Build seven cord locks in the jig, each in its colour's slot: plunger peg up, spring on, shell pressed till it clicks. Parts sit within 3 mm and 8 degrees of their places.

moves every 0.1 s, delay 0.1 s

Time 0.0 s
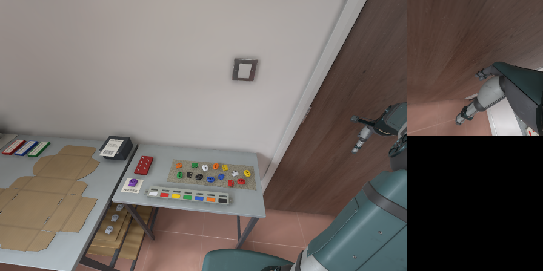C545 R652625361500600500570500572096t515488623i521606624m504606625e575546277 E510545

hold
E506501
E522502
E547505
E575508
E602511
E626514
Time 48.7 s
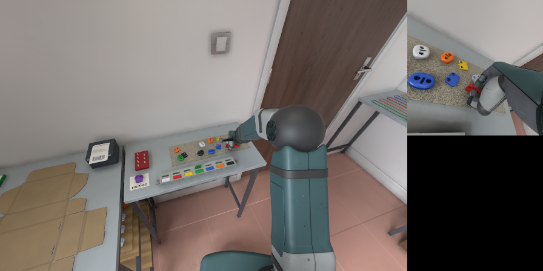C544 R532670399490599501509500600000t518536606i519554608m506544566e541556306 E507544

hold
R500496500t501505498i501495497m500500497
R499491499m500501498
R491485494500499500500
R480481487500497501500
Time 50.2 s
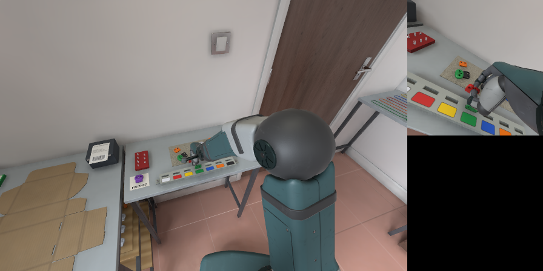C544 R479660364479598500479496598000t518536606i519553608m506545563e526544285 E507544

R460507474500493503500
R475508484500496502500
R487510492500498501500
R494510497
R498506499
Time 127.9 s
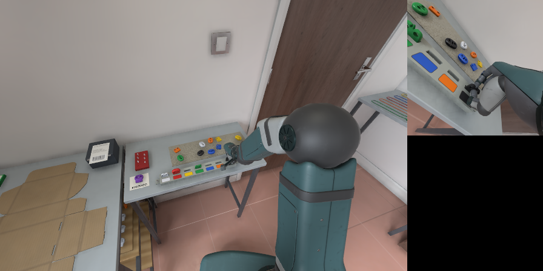C544 R529667376511598514473489596000t518536606i519552608m507545563e540546292 E507544

R500503500
hold
hold
R500500500500501501500t501504499i501496498
Rt500501499i500499499
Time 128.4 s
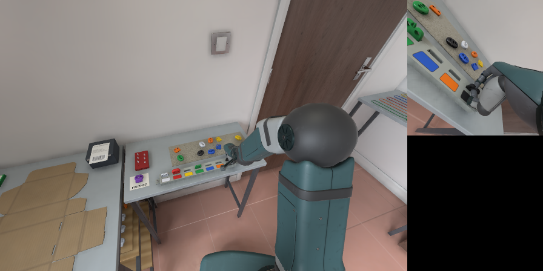C544 R529668376511598514474489596000t518536606i519552608m507545563e540546292 E507544

Rt500499500i500501500
R500498500t500496501i499503500
R500490500t500495501i499505500
R498482500500499499500t500494501i499508500m500499505
R485482501500495498500t500499500m500499506
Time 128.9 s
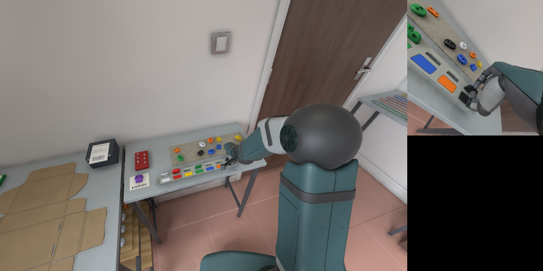C544 R529665376511598514474489596004t518532607i519556608m507545563e540545290 E507544

R468487502499491498500t500502499i500503500m500500506
R451492504499486497500m500500506
R440494504500483496500m500499505
R433496504500482496500
R431498504500482497500m500500502
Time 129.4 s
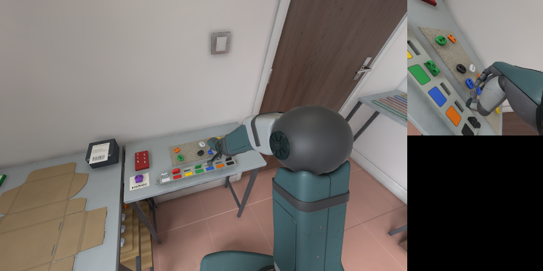C544 R504659378513598516450493586005t518532606i518561608m507543573e532545288 E507544

R429499504501483497500
R430499504501483497500
R430500503501484497500
R430501503501484497500
R429501503502485497500
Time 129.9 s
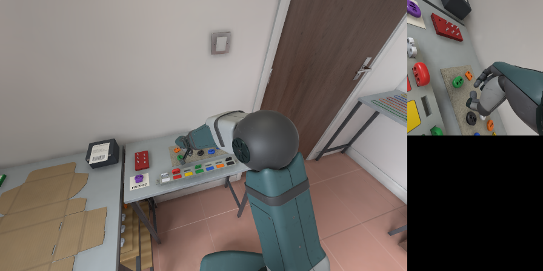C544 R469659380515597522426496567004t518533606i518561608m507544574e519552294 E507544

R429502503502485497500
R430503503502486498500
R431504503502487498500
R431506503502487498500
R433508503502488498500
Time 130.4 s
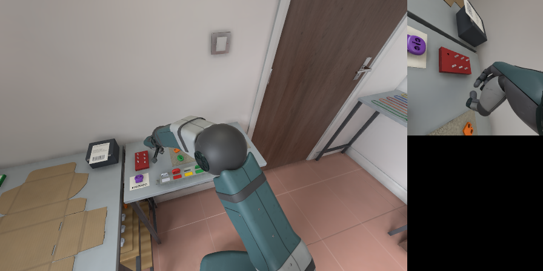C544 R433661383514595528411499546004t518533606i518561608m507544574e502565300 E507544

R443511502502490498500
R456513501502493499500
R475509501502496500500
R491504500
hold
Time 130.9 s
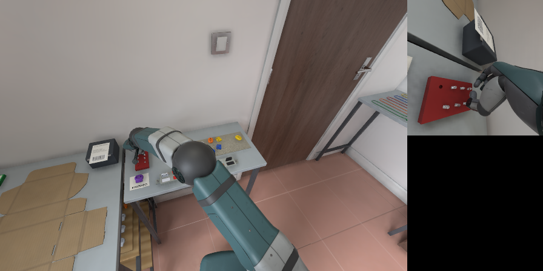C544 R414665384513594532407501536004t518533606i518561608m507544574e492578302 E507544

R500500499
hold
R498502500500500500500
R496504501
R496506501
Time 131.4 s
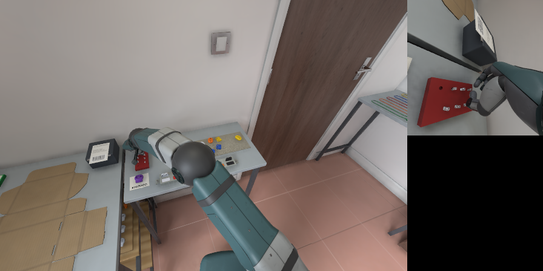C544 R413666384512594532407500536004t518533606i518561608m507544574e491579303 E507544

R499507500
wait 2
R500500500
hold
Rt500505500i500495500
hold
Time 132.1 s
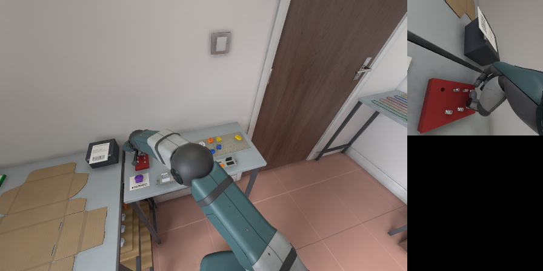C544 R413668384512594532407500536003t518533606i518560608m507544574e491580303 E507544

Ri500495500
Ri501495499
Ri501495499
Rt500501500
Rt500498500i500499500
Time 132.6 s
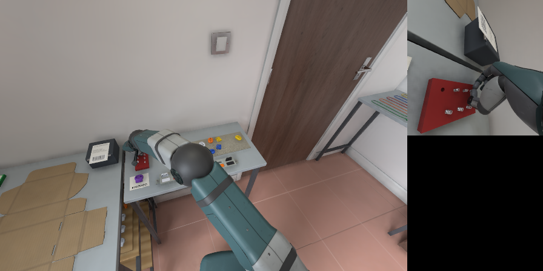C544 R413668384512594532407500536000t518537607i519553608m507544574e491580303 E507544

Rt500501498i500499498m500500498
R500499500m500500497
R500495500t500503499i500497499
R502490500m500500497
R511484499m500500497
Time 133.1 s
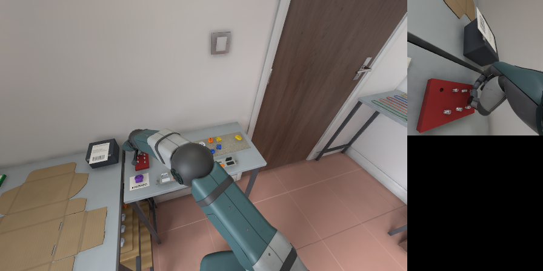C544 R413667384512594532407500536000t518537606i519553607m507544571e491580303 E507544

R523479498501502500500m500500497
R540478497501504500500m500500497
R553482496501505500500
R560486495501506500500
R563489495501506500500
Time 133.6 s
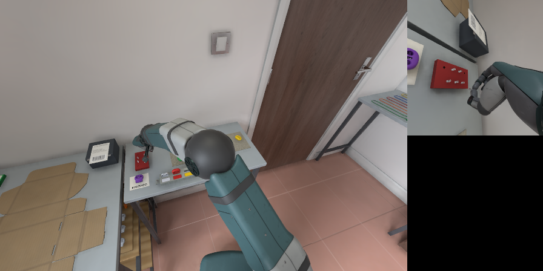C544 R431657382514593533409499541000t517537606i519552608m507544567e500566299 E507544

R565492496501507499500
R566494496501507499500
R566496496501508499500
R566497496501509500500
R566497497501509500500
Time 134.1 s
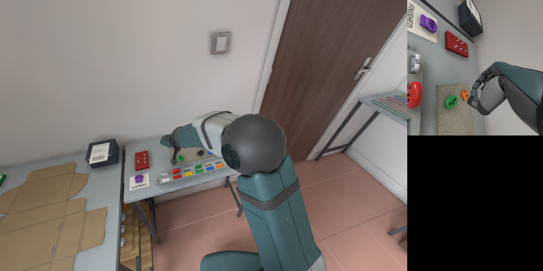C544 R465653379518592533415498553000t517537606i519552608m507544567e517551291 E507544

R566498497501510499500
R567499496501510499500
R567500496502510499500
R567501497502511499500
R567502497501512499500
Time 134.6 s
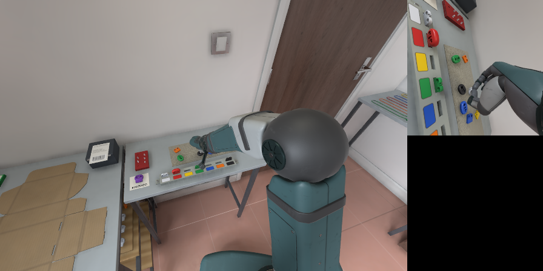C544 R502653377525591532428496569000t517537606i519552608m507544567e532542283 E507544

R564504497501512499500
R559505497501511499500
R545507498501508499500
R529507499500505499500
R515508500500503499500
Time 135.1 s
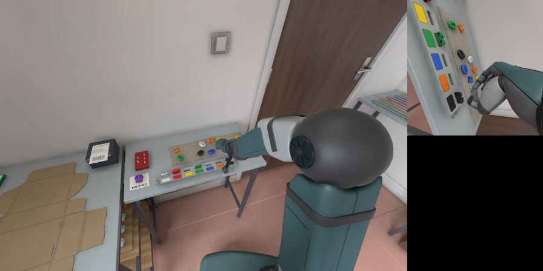C544 R527656375531590529440495580000t517537606i519552608m507544567e539541281 E507544

R506507501
R503505501
hold
hold
R500500500
R500500500501499499500
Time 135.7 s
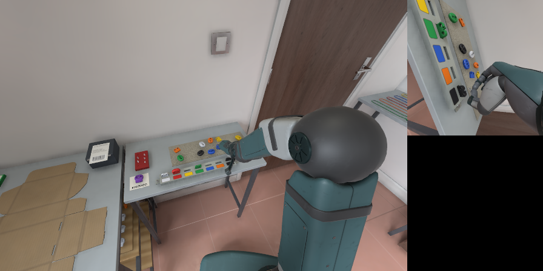C544 R528658375532590529441495580000t517537606i519552608m507544567e539542283 E507544

R500501500506493494500
R500502500512487488500
R500503500515484484500
R500503500515484483500
R500503501515485482500
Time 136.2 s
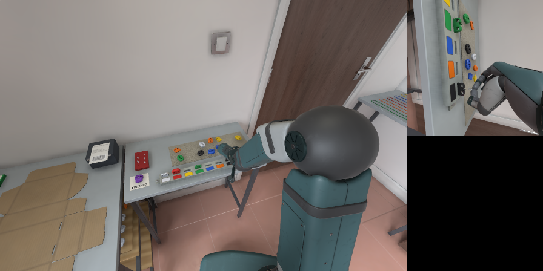C544 R529658376540577550426495567000t517537606i519552608m507544567e539542284 E507544

R500503501514487483500
R500502500510492490500
hold
hold
R500500500500500500500
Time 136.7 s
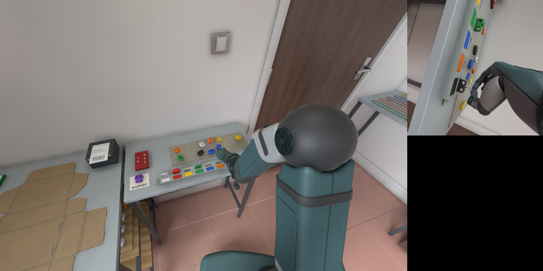C544 R529658376544558568416500555000t517537606i519552608m507544567e537545289 E507544

hold
R500502501
R501503502
R501503502i501497498
R500503501
R500503501
R500503500
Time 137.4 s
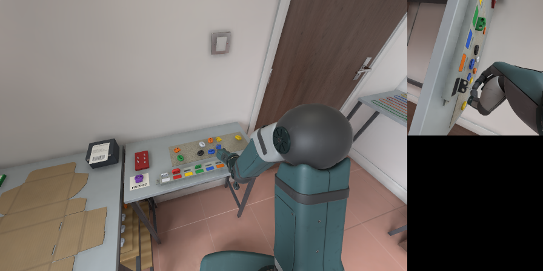C544 R529660377544558568416500555000t517537606i519552608m507544567e537546291 E507544

hold
hold
hold
R500502500
R500503500
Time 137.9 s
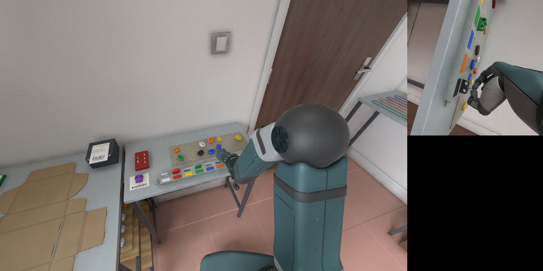C544 R529660377544558568416500555000t517537606i520552608m507544567e537546292 E507544

hold
hold
hold
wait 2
Rt501502499
R500500500499501501500t500501500i500499500
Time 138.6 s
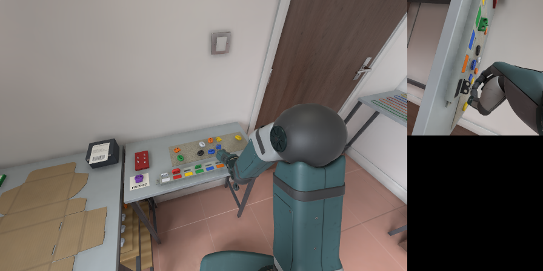C544 R529661377544558568416500555000t517537606i520552608m507544567e537547292 E507544

Rt500499500i500501500
R500499500500500500500t500497500i500503500
R500494500t500494501i500505500
R498489501t499485500i498517500m500500503
R488487504496499502500t499488501i497518500m500499505
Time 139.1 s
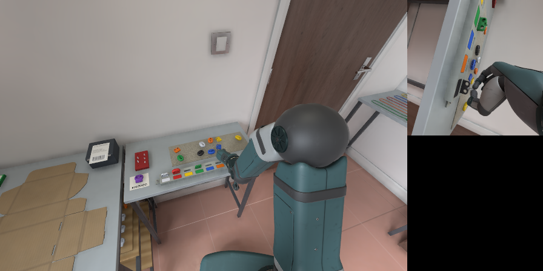C544 R529660377544559567417500555000t517535606i520555608m507544567e537546291 E507544

R475490509490500506500t500490501m499500506
R461495514485502510500t500496500
R450500518481504513500m500500503
R445507519480506515500
R446513517481509515500m500500501
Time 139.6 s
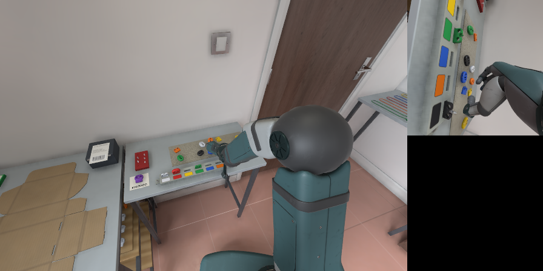C544 R514657382536577553418500557022t517521607i517573608m506544573e534545289 E507544

R457520513485508512500
R470523508490506508500
R484517503496503504500
R493506500499501502500
hold
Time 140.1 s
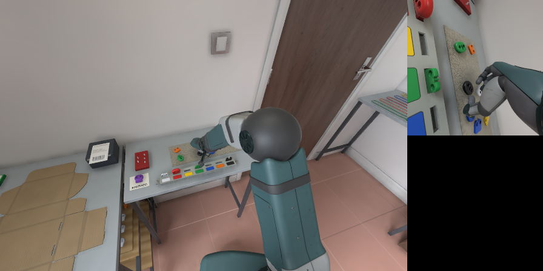C544 R494667387526592529426501567022t517521607i517573608m506544574e526553299 E507544

hold
R500504504
R501509507500501500500
R501512506
R500511502
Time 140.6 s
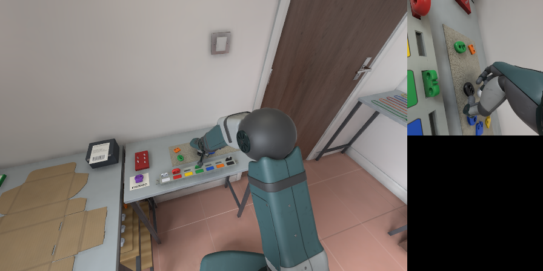C544 R494669389526592529426500567022t517521607i517573608m506544574e525554301 E507544

R500506500
hold
hold
hold
R500500500t500505500i500495500
hold
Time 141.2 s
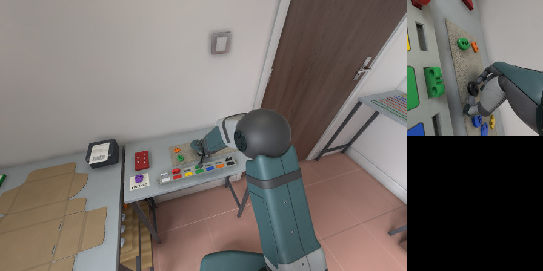C544 R494672389526592529426500567021t517522607i517572608m506544574e525556302 E507544

Ri501495500
Ri501495500
Ri501495500
Rt500497499i500499499
Rt500500499i500498499m500500498
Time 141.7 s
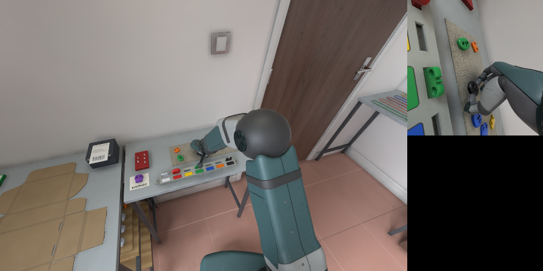C544 R494672389526592529426500567014t517525607i518566608m506544574e525556302 E507544

Ri500499499m500500497
R500500500496506504500t500503499m500500497
R499500499490518512500i500498500m500500497
R498500498486527518500m500500497
R498500497487530520500
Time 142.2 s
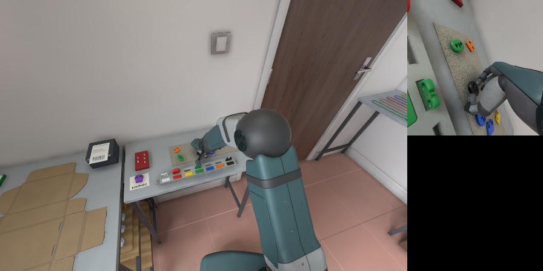C544 R494672389519597516439499579014t517526606i517566608m506544570e525556303 E507544

R498500497489531521500t501501500m500500498
R499500497492532522500
R499500498495532523500
R499501498497531524500t500501500i501497499
R500501498500530526500
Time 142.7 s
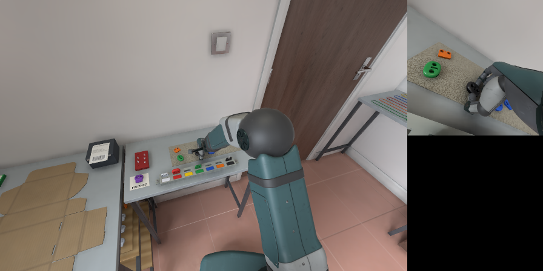C544 R491672386477597500497500600013t518526606i517566608m506544568e526556303 E507544

R500501498503528527500m500500499
R500501498506525528500i500496498
R500502498509523529500
R500501498508517524500
R500500499504508512500
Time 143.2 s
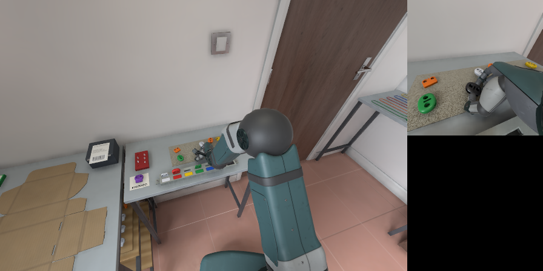C544 R490671387439574527540500592013t518526606i517565607m506544567e526558305 E507544

hold
R500501500
hold
hold
R500500500500500501500i500498500m500500499
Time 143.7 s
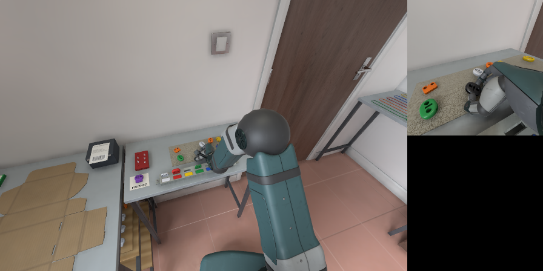C544 R489671387437572528541500591013t518526606i518565607m506544567e526558305 E507544

R500500500500501501500i500499500m500500499
Rt500499500i500501500m500500501
R500499500500500500500t500496501i500503500m500500501
R500492500t499494500i499505499
R499486500500498497500t498490500i499511499m500500503
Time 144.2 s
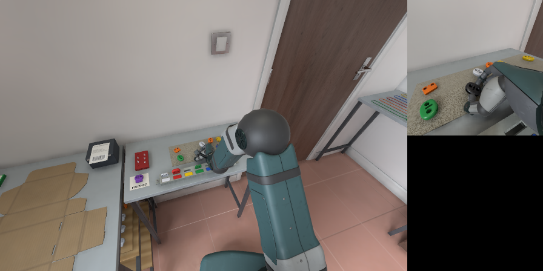C544 R489671387437572529542501591016t518524607i517568608m506544567e526558305 E507544

R499487501495489483500t498493500i499509500m500500505
R498492502491478470500t499496500m500500505
R498495502492470464500m500500504
R499497501495465465500
R499497501500462467500
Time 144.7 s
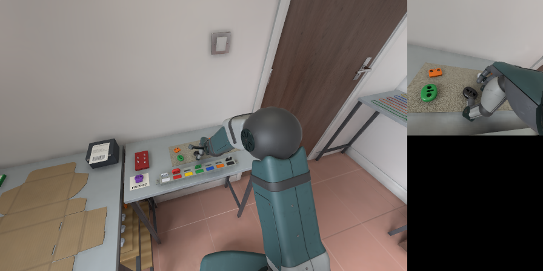C544 R490667386473596502501499600029t516516607i516577607m506544573e527553300 E507544

R499498501504461470500
R498499500509460472500
R498500500513459473500
R498500499518460474500
R498500499523462475500
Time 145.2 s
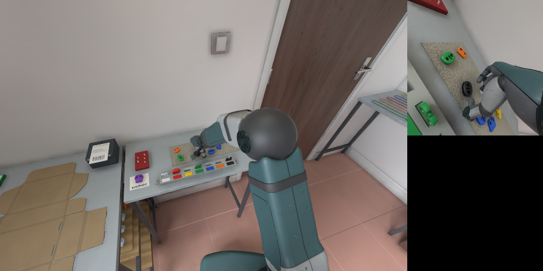C544 R491667387517597514439499579029t516516607i516577607m506544574e525554300 E507544

R499501499528466477500
R499502499530471479500
R499501499520483487500
R500500500508494495500
R500500500
